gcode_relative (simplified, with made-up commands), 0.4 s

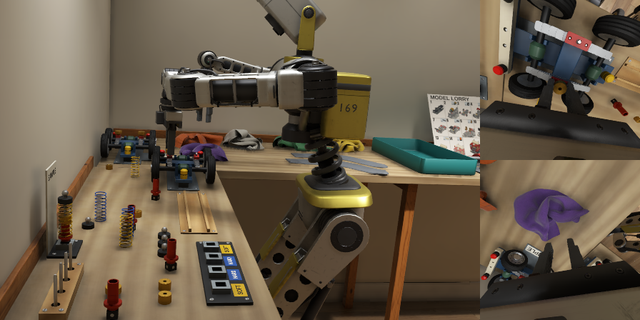R 290 -480 151, 0 0 -100, -81 59 0, 29. L 386 -160 93, 0 1 -100, -22 98 1, 24. Base. Camera 291 1311 384, -8 -98 -21, -100 6 7

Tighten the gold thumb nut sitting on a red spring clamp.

T2 G91 G1 X-0.1 Y0.4 Z-0.1 A0.0 B0.3 C-51.1 S0.3
